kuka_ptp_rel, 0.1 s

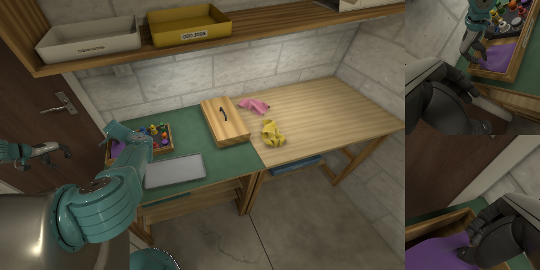R joints 63 11 -73 47 47 -34 20, 651 -80 842, 10 4 -99, 91 40 10, 13, tips 15 32 124, 21 61 125, 4 61 125. L joints 92 41 -105 115 51 -50 54, 469 90 977, 0 0 -100, -81 58 0, 39, tips 15 -20 124, 21 -74 126, 4 -74 126. Torso joints 363. Base. Camera -134 -405 1609, 65 -14 -75, -28 -96 -6

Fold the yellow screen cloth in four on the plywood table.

R: PTP_REL {A1 0.19, A2 -0.57, A3 0.08, A4 -1.51, A5 2.97, A6 1.75, A7 -4.26}
R: GRIP(13.3)
